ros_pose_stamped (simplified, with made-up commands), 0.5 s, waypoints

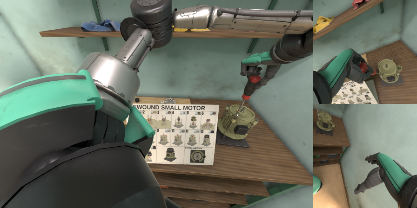R 260 -377 481, 0 0 -100, 99 14 0, 96, tips 15 -12 123, 21 106 124, 4 106 125, -13 107 122, -28 104 102. L 543 182 390, 23 -3 -97, -48 -87 -8, 14, tips 14 -26 124, 16 -66 125, 7 -45 63, -10 -43 56, -22 -42 51. Base. Head 57 39. Camera 51 70 586, 42 65 -63, 84 -55 -1
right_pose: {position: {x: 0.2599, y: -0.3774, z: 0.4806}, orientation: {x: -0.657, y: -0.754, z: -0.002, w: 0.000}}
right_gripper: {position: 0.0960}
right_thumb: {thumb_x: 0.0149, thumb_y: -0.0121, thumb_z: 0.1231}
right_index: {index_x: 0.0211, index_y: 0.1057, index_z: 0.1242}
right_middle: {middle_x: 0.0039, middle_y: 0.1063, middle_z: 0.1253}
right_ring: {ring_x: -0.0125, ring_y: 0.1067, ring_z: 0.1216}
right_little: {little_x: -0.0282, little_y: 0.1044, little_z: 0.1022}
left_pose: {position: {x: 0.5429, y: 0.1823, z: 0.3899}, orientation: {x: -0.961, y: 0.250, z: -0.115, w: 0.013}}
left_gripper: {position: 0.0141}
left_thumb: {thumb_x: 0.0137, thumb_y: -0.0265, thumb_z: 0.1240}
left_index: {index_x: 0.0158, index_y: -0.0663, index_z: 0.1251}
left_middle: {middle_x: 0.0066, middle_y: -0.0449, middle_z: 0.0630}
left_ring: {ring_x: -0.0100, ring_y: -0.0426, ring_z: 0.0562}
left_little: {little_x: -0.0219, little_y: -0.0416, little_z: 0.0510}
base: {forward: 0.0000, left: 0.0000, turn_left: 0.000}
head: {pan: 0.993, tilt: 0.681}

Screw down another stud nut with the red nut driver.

right_pose: {position: {x: 0.2595, y: -0.3753, z: 0.4812}, orientation: {x: -0.657, y: -0.754, z: -0.002, w: -0.001}}
left_pose: {position: {x: 0.5416, y: 0.1811, z: 0.3860}, orientation: {x: -0.695, y: 0.713, z: -0.084, w: 0.035}}
left_gripper: {position: 0.0000}
left_thumb: {thumb_x: 0.0199, thumb_y: -0.0643, thumb_z: 0.1081}
left_index: {index_x: 0.0218, index_y: -0.0295, index_z: 0.1072}
left_middle: {middle_x: 0.0065, middle_y: -0.0452, middle_z: 0.0634}
left_ring: {ring_x: -0.0105, ring_y: -0.0424, ring_z: 0.0568}
left_little: {little_x: -0.0213, little_y: -0.0411, little_z: 0.0515}
base: {forward: 0.0000, left: 0.0000, turn_left: 0.001}
head: {pan: 0.992, tilt: 0.681}
